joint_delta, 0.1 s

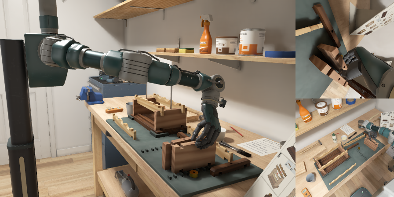R joints 79 53 -93 55 68 -104 73, 500 -486 112, -57 22 -79, 6 -95 -31, 28, tips 15 25 124, 21 68 125, 4 68 125, -12 69 121, -28 71 109. Torso joints 806. Base. Camera -15 -1171 448, 41 89 -21, 91 -42 1

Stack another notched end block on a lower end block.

R494497501493500505500501t500500500m500500500l500500500 B500500500
